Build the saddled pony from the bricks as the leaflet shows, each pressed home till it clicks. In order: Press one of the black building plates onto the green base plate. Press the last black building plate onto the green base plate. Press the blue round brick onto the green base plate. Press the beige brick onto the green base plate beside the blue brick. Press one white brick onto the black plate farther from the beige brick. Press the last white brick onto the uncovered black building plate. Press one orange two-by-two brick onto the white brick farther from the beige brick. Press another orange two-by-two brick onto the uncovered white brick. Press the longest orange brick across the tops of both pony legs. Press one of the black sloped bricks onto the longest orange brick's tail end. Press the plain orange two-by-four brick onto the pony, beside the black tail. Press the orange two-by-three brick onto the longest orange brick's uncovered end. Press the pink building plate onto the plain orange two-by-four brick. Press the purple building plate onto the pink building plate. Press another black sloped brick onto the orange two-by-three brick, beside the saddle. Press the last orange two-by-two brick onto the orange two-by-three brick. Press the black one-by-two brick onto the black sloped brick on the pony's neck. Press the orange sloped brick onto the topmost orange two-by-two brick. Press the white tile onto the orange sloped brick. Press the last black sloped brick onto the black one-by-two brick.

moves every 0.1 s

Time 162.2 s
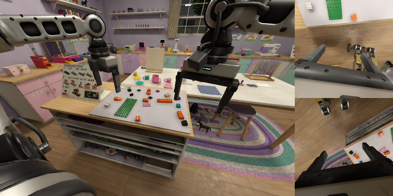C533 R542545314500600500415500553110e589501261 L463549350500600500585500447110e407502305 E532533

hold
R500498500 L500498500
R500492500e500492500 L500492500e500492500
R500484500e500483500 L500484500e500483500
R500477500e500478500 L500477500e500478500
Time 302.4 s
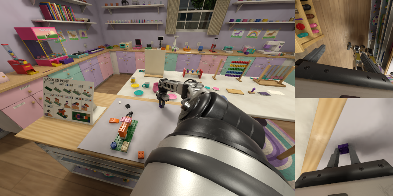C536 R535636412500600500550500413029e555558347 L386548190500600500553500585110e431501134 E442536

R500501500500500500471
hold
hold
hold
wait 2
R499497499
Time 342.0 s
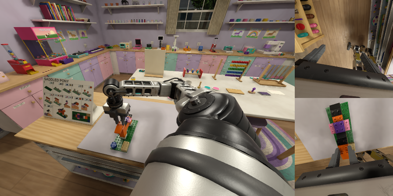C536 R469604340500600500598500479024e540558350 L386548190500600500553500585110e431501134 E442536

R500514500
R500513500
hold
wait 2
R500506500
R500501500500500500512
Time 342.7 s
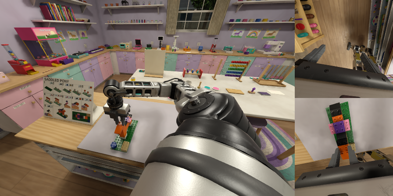C536 R469605341500600500598500479024e540558350 L386548190500600500553500585110e431501134 E442536

R500500499
hold
hold
hold
R500499500
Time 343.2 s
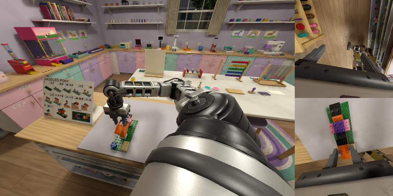C536 R470605340500600500598500479036e541558350 L387548190500600500553500585110e431501134 E442536

hold
R500496501
R500492501
R501486501
R504483504500500500490
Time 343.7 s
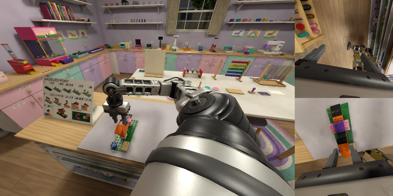C536 R470601340500600500598500479036e541557350 L386548190500600500553500585110e431501134 E442536

R514486513
R526491522
R536497531
R541501536
R533503529
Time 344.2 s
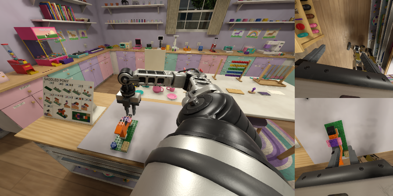C536 R485597354500600500598501479026e557545350 L386548190500600500553500585110e431501134 E442536

R520504518
R509504509
hold
hold
hold
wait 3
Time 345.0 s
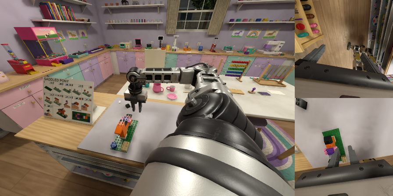C536 R490598359500600500598500479026e562541348 L387548190500600500553500585110e431501134 E442536

hold
B500500505
B500500517
R499500499 B500500534
L500500499 B500500549
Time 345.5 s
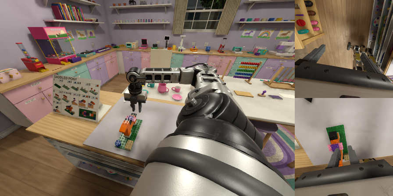C536 R490598358500600500598500479026e564541347 L387548190500600500553500585110e429501135 E442536

R499500499 L500500498 B500500559
R499500500 B500500563
B500500561
B500500553
B500500541
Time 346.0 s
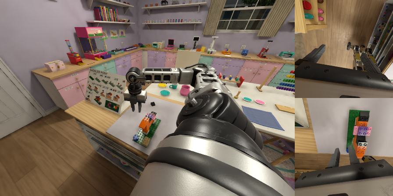C536 R490598358500600500598500479026e564541348 L387548189500600500553500585110e430501135 E442536

B500500526
R501500500 L500500501 B502500509
R502500500 L500500502 B510500500
B523500499
B537500500
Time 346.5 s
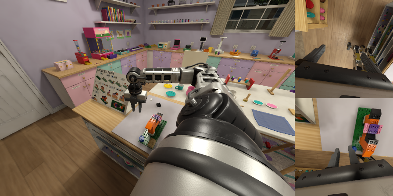C536 R490598358499600501598501479026e561541349 L386547190500600500553500585110e431501134 E442536

B548500500
B556500501
B559500501
B557500501
B552500501
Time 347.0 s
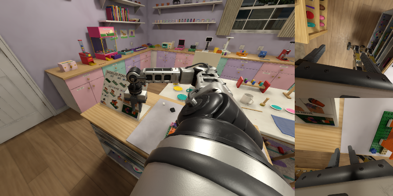C536 R491598358500600500598500479026e565541346 L387548190500600500553500585110e434501132 E442536

B544500501
B532500500
B518500500
R501499499500500500500
hold
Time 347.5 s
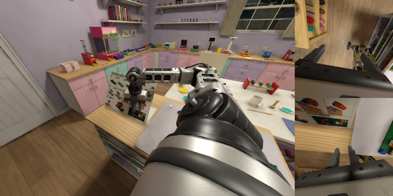C536 R491598358500600500598500479026e562541348 L387548190500600500553500585110e431501133 E442536

hold
hold
hold
hold
R508496502500504500516
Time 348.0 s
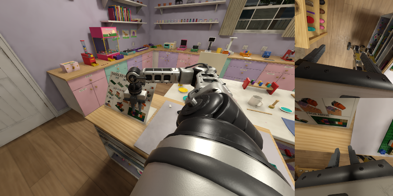C536 R491598358500600500598500479027e562541348 L387548190500600500553500585110e431501134 E442536

R517491506500508500500
R531483511500515500500
R544478516500522500500
R550480522500526500500
R551486527500527500500
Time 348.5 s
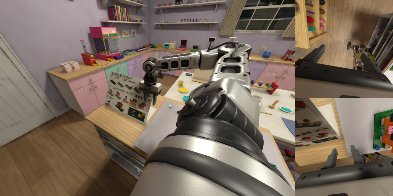C536 R512589367500600500583500444042e575521340 L387548190500600500553500585110e431501134 E442536

R550493531500528500500
R547497534500529500500e512485485
R544499537500529500500
R541502540500528500500
R538510543500528499500
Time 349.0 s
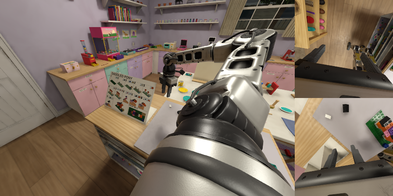C536 R535588385499600500546500411042e581512333 L387548190500600500553500585110e431501134 E442536

R535519545500528499500
R532532547500527500500
R528542547500525500500
R520547538500520499500
R512546527500513499500
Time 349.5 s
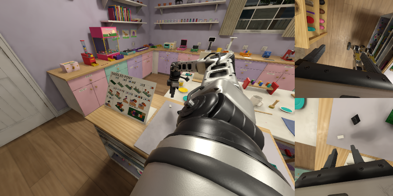C536 R552608411499600499496499400042e571529343 L387548190500600500553500585110e431501133 E442536

R505538514501507499500
R500528504
R499515500
hold
hold
hold
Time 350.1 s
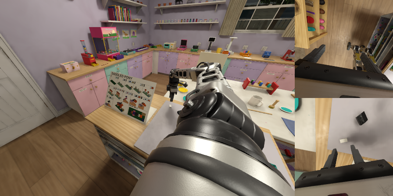C536 R553618413500600500493500400042e566538346 L387548190500600500553500585110e431501134 E442536

hold
hold
R500500500
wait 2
R502509500
R503519500500501501500
R503527500
R503531500500501500500
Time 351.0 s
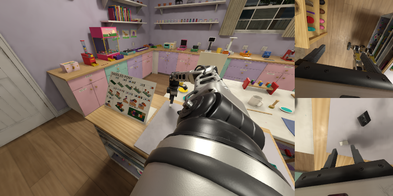C536 R554625413499600500492500400042e564542347 L387548190500600500553500585110e431501134 E442536

R502530499
R501525500
R500516500
R499507500
R500502501
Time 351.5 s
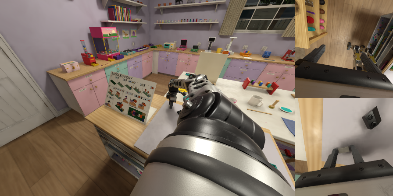C536 R555636413499600500491500400042e559551347 L387548190500600500553500585110e431501134 E442536

hold
R500500500
R500500500500500500460
R500500500500500500460
R500500500500500500469
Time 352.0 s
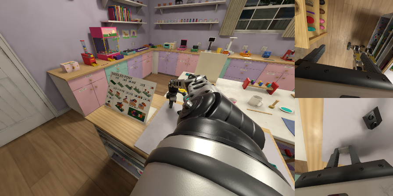C536 R555637413500600500491500400031e559551348 L387548190500600500553500585110e431501134 E442536

hold
hold
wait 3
R499489498
R496477494
R493468485
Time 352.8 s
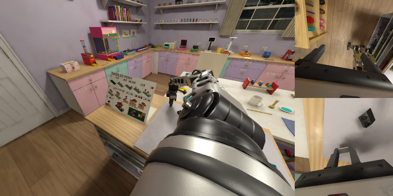C536 R553630411500600501491501400031e563546347 L387548190500600500553500585110e431501134 E442536

R488464477
R485462471
R480460462e521452484
R476459455
R475470453
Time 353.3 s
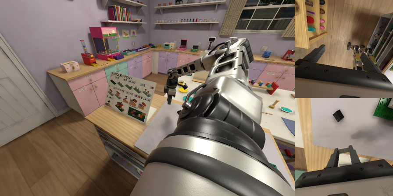C536 R543608391500600501491501400031e575519339 L387548190500600500553500585110e431501134 E442536

R475484453
R480496463
R487503476
R493505488
hold
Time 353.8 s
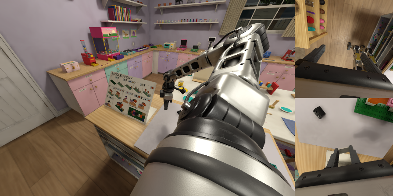C536 R535608377500600500491500400031e577510335 L387548190500600500553500585110e431501134 E442536

hold
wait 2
B497500500
R499500500 B487500500
B473500500
B459500500
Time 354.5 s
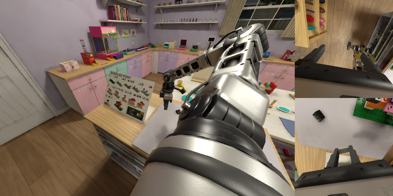C536 R536608377500600500491500400031e578510335 L387548190500600500553500585110e432501133 E442536

B450500500
B445500500
B446500501
B452500501
B463500500
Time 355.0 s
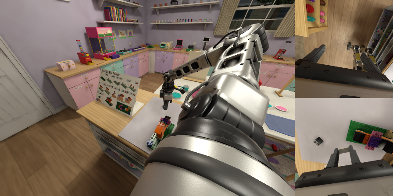C536 R535607377499600500491500400031e576510336 L386548190500600500553500585110e431501134 E442536

B477500500
hold
hold
hold
hold
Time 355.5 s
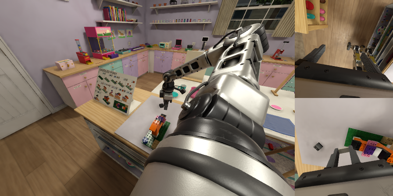C536 R535608377500600500491500400031e577510335 L387548190500600500553500585110e432501133 E442536

hold
hold
hold
hold
R497496493500494500500
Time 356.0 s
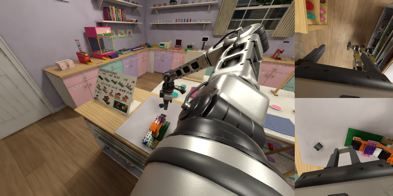C536 R535608377500600500491500400031e577510336 L387548190500600500553500585110e431501134 E442536

R492491485500487500500
R485483473500476500500
R480479462500466500500
R478482456500461500500
R477489454499460500500
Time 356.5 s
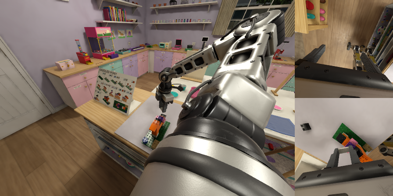C536 R527599360500600501541501409031e579503331 L387548190500600500553500585110e431501134 E442536

R477497455499461500500
R478502459499463500500
R484505469500473500500
R490507481500484500500
R495505491499492500500
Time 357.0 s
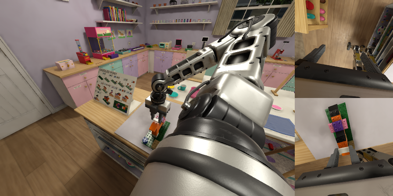C536 R517600341500600500585500447031e577506334 L387548190500600500553500585110e431501134 E442536

hold
hold
hold
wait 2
R500505501
R499510501501500500500
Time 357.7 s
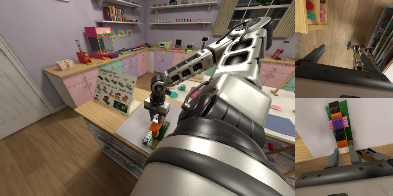C536 R516601341500600500586500448031e576507334 L387548190500600500553500585110e431501134 E442536

R499509501
R499505500
R500502499
R501501500
hold
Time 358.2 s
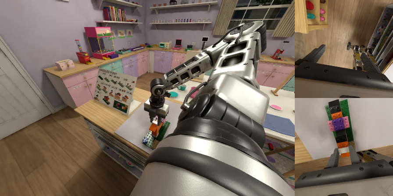C536 R516604341500600501586500448031e576509336 L387548190500600500553500585110e431501134 E442536

R501500501
R500500501
R499501501
R499503500
R500506500
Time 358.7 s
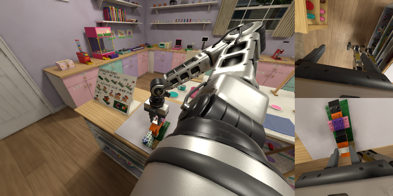C536 R516604341500600500586500448031e576509336 L387548190500600500553500585110e431501134 E442536

R500506500
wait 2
R500502500
R500500500500500501510
R500500500500500500508
hold
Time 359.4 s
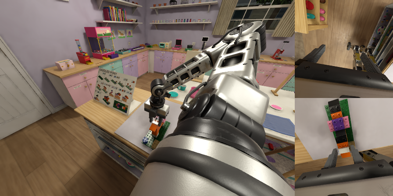C536 R516605341500600500586500448039e576509336 L387548190500600500553500585110e431501134 E442536

hold
R500498500
R500492500
R500486500
R500485503500499501500e506494492
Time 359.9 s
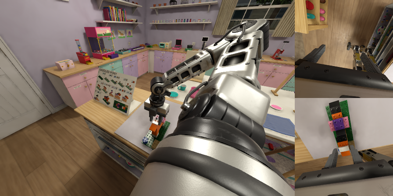C536 R516601341500600500586500448039e576507335 L387548190500600500553500585110e431501134 E442536

R502488509500497500503
R507494524500492500500
R510498540500486500500
R513500554500482500500
R516502562500479500500
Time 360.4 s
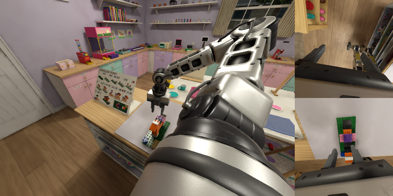C536 R520598358500600500594500466042e578507333 L387548190500600500553500585110e431501134 E442536

R517508564500478500500
R516517564500478500500
R516530564501478499500
R516539562501479499500
R514540555501482500500
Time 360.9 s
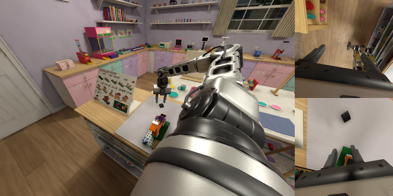C536 R530610393500600499600500506042e572526343 L387548190500600500553500585110e431501134 E442536

R512537548501484500500
R510534542501486500500
R508531532501489499500
R505524521501492499500
R502512510
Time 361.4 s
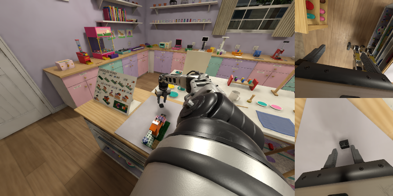C536 R535627413499600499596501529042e557550348 L387548190500600500553500585110e431501133 E442536

hold
hold
hold
hold
R500508499500499500500
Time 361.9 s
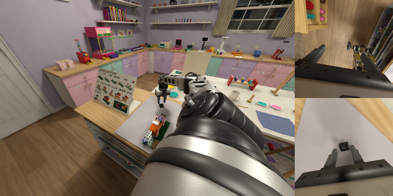C536 R535628414500600500595500530042e556551349 L387548190500600500553500585110e431501134 E442536

R501514498
R500516498
R500513500
R500509500
R500504500
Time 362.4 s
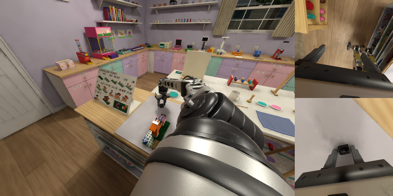C536 R535635413500600500595500531042e554555348 L387548190500600500553500585110e431501134 E442536

R500501500
hold
R500500500500500500460
R500500500500500500460
R500500500500500500490
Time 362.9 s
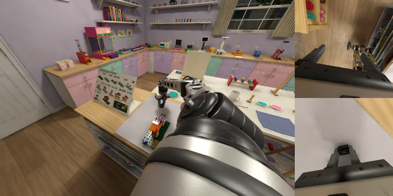C536 R535635413500600500595500531030e553555348 L387548190500600500553500585110e431501134 E442536

R500500500500500500490
R500500500500500500490
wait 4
R500496500500499500500
R499490498500498500500
R498482491500491500500
R496475481500481500500
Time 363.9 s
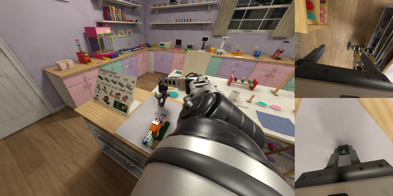C536 R535629411500600500591500541030e558551348 L387548190500600500553500585110e431501133 E442536

R493470470500471500500
R490468461499463500500
R489467455499458500500
R490467454499456501500e518452487
R490467454499456501500
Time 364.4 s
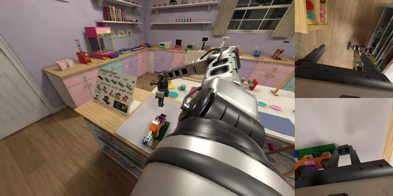C536 R529611388500600501539500592030e572524343 L387548190500600500553500585110e431501134 E442536

R489467454499456500500
R489469455499456500500
R489471456499456500500
R489479455500456500500
R489488455500456500500
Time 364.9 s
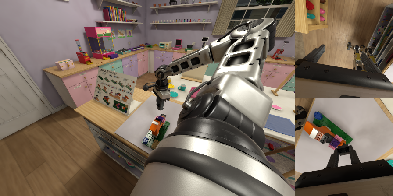C536 R523597363500600501458499591030e578507333 L387548190500600500553500585110e431501134 E442536

R489497457499457500500
R490503460499459500500
R492506469500469501500
R495507480500481501500
R498505490499490500500
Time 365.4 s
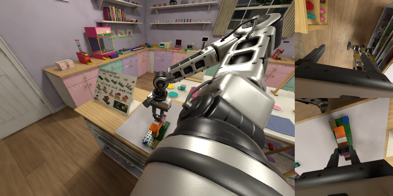C536 R519599346499600500416499554030e579505332 L387548190500600500553500585110e431501134 E442536

R499502497
R499500500500500500500
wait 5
R500500501
hold
hold
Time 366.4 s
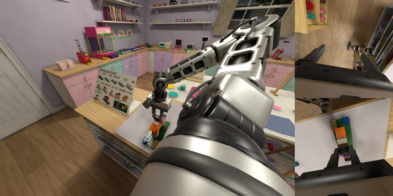C536 R519599346500600500414500551030e578506332 L387548190500600500553500585110e431501134 E442536

R500505500
R501510500
R501509501
R500505501
R499502499
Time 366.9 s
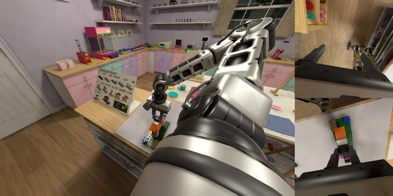C536 R519602346500600500414500551030e578507334 L387548190500600500553500585110e431501134 E442536

R498502499
R498502498
R499502498
R500502498
R501503499
